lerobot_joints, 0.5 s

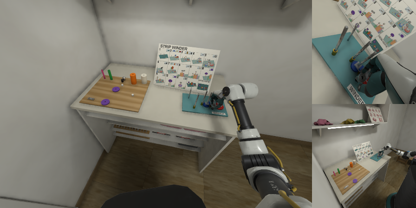R joints 29 36 86 39 -76 -7, 561 -450 51, 0 0 -100, 100 8 0, 16, tips 15 25 124, 15 69 125, 7 43 74, -9 40 66, -21 39 59. Torso joints 317. Base. Head -8 43. Camera 101 -16 598, 68 -10 -72, -14 -99 0
{"j1.pos": 29.3, "j2.pos": 36.2, "j3.pos": 85.7, "j4.pos": 39.4, "j5.pos": -75.7, "j6.pos": -6.8, "grip.pos": 17, "thumb_x.pos": 15.1, "thumb_y.pos": 24.6, "thumb_z.pos": 123.9, "index_x.pos": 15.3, "index_y.pos": 69.0, "index_z.pos": 125.0, "middle_x.pos": 6.6, "middle_y.pos": 42.9, "middle_z.pos": 73.8, "ring_x.pos": -9.4, "ring_y.pos": 39.6, "ring_z.pos": 65.5, "little_x.pos": -21.3, "little_y.pos": 39.1, "little_z.pos": 59.2, "t1.pos": 317.2, "forward.pos": 0.0, "left.pos": 0.0, "turn_left.pos": 0.0, "pan.pos": -8.1, "tilt.pos": 43.1}

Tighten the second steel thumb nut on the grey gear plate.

{"j1.pos": 29.2, "j2.pos": 36.0, "j3.pos": 85.8, "j4.pos": 38.3, "j5.pos": -75.6, "j6.pos": -5.0, "grip.pos": 11, "thumb_x.pos": 15.1, "thumb_y.pos": 28.6, "thumb_z.pos": 123.9, "index_x.pos": 15.4, "index_y.pos": 65.0, "index_z.pos": 125.0, "middle_x.pos": 6.6, "middle_y.pos": 43.1, "middle_z.pos": 73.3, "ring_x.pos": -9.5, "ring_y.pos": 40.6, "ring_z.pos": 65.6, "little_x.pos": -21.2, "little_y.pos": 39.4, "little_z.pos": 58.9, "t1.pos": 317.3, "forward.pos": 0.0, "left.pos": -0.1, "turn_left.pos": 0.0, "pan.pos": -8.1, "tilt.pos": 43.1}
